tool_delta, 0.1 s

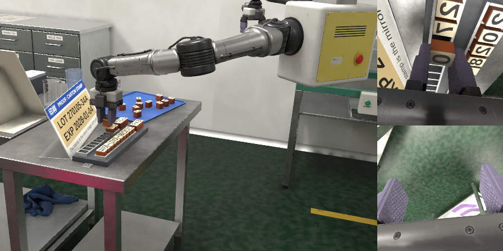R 319 272 2098, 0 100 0, 86 0 51, 94. L -249 490 1352, 0 100 0, 96 0 -29, 26. Base. Camera 572, 2 35 94, 100 -5 0

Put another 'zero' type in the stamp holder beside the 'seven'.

R501500500500500500500 L494501505500500499496 B500500500
